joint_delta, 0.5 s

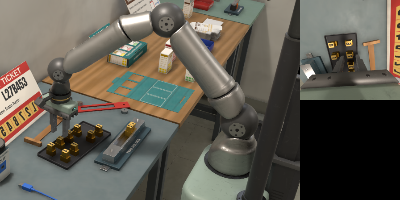R joints -8 37 11 92 -9 51 -61, 579 154 73, 0 0 -100, 99 -12 0, 36. Torso joints 462. Camera -136 1318 1006, 29 -81 -50, -92 -39 10

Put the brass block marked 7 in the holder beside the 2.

R501503500504499491499500
